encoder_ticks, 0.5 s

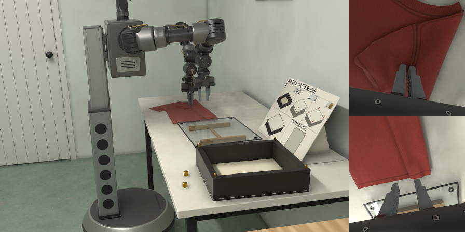R joints 97 18 -114 114 -68 -3 -84, 446 -135 120, 0 0 -100, 100 -3 0, 30. L joints 90 17 -124 107 -57 -9 85, 442 151 28, -1 0 -100, 100 -4 -1, 6. Torso joints 778. Base. Camera -114 -2042 639, 19 94 -29, 98 -21 -4
3153,2250,751,3345,1278,2019,1094,30,3068,2238,633,3266,1399,1942,3021,6,778,0,0,2048

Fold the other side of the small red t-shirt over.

3162,2252,756,3351,1274,2028,1098,30,3071,2235,625,3265,1408,1939,3021,5,770,0,0,2048
